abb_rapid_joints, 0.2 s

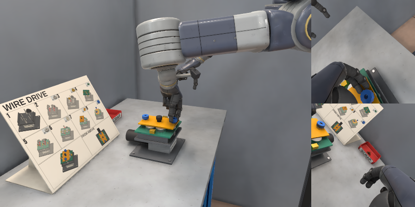R joints 79 92 -110 114 66 -36 27, 443 -271 193, 0 0 -100, 94 34 0, 70, tips 15 5 124, 24 89 125, 7 89 125, -10 40 66, -21 39 60. L joints 22 82 -105 89 93 -54 -27, 421 -3 141, 1 23 -97, 3 97 23, 29, tips 14 -23 125, 24 -68 125, 5 -66 124, -10 -42 57, -22 -41 51. Torso joints 680. Base. Camera 190 797 486, 34 -88 -33, -93 -35 0
T_ROB_R: MoveAbsJ [78.6,91.7,-110.2,114.0,66.2,-36.1,26.8], vmax, fine, tool0;
T_ROB_R: g_MoveTo 69.7;
T_ROB_R: Set_thumb [15.0,4.5,124.0];
T_ROB_R: Set_index [24.0,89.3,125.2];
T_ROB_R: Set_middle [6.5,89.2,124.9];
T_ROB_R: Set_ring [-10.2,40.4,66.0];
T_ROB_R: Set_little [-21.3,39.3,59.7];
T_ROB_L: MoveAbsJ [21.9,81.8,-104.6,88.8,92.6,-53.6,-27.3], vmax, fine, tool0;
T_ROB_L: g_MoveTo 28.7;
T_ROB_L: Set_thumb [14.3,-23.1,124.7];
T_ROB_L: Set_index [23.9,-67.8,125.4];
T_ROB_L: Set_middle [5.3,-66.0,124.3];
T_ROB_L: Set_ring [-9.8,-42.4,56.8];
T_ROB_L: Set_little [-21.9,-41.4,51.5];
Set_torso [680.3];
Set_base [0.0,0.0,0.0];

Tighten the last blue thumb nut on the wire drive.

T_ROB_R: MoveAbsJ [78.5,91.5,-110.4,113.9,65.8,-36.1,27.0], vmax, fine, tool0;
T_ROB_R: g_MoveTo 70.2;
T_ROB_R: Set_thumb [15.1,4.6,124.0];
T_ROB_R: Set_index [24.0,89.4,125.2];
T_ROB_R: Set_middle [6.6,89.4,124.9];
T_ROB_R: Set_little [-20.9,39.4,59.9];
T_ROB_L: MoveAbsJ [23.1,82.5,-106.5,94.2,78.8,-50.5,4.9], vmax, fine, tool0;
T_ROB_L: g_MoveTo 28.5;
T_ROB_L: Set_thumb [15.3,-25.1,124.7];
T_ROB_L: Set_middle [6.3,-67.6,124.9];
T_ROB_L: Set_ring [-9.8,-40.4,62.8];
T_ROB_L: Set_little [-20.9,-39.4,57.5];
Set_torso [681.9];
